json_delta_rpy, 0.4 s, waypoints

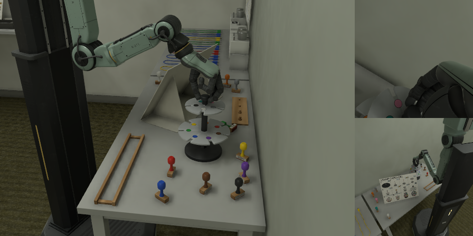R 522 100 228, -1 0 -100, 96 29 -1, 24, tips 19 35 148, 31 77 150, 8 79 150, -13 50 70. Base. Camera 1007 -879 728, -46 75 -47, 86 52 0

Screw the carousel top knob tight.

{"arm": {"position": {"x": -0.4, "y": 1.1, "z": 0.1}, "rotation": {"roll": -0.1, "pitch": -0.2, "yaw": -29.9}, "grip": 0.08, "thumb": {"thumb_x": 1.6, "thumb_y": 10.5, "thumb_z": -2.9}, "index": {"index_x": -1.2, "index_y": -6.2, "index_z": -1.3}, "middle": {"middle_x": -0.1, "middle_y": -5.4, "middle_z": -1.6}, "ring": {"ring_x": 0.0, "ring_y": 0.8, "ring_z": -1.9}}}
